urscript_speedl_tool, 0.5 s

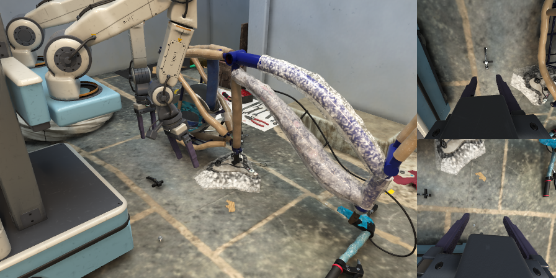R -75 579 945, 26 96 8, 63 -11 -77, 80. L -252 642 1253, 3 100 -5, 76 1 64, 44. Camera 889, 0 47 88, 100 1 0

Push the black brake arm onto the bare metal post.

speedl(in_tool([-0.023, -0.010, 0.087, 0.00, 0.00, 0.00]), a=5) # right
rq_move(0) # right
speedl(in_tool([0.005, 0.001, 0.091, 0.00, 0.00, 0.00]), a=5) # left
rq_move(115) # left
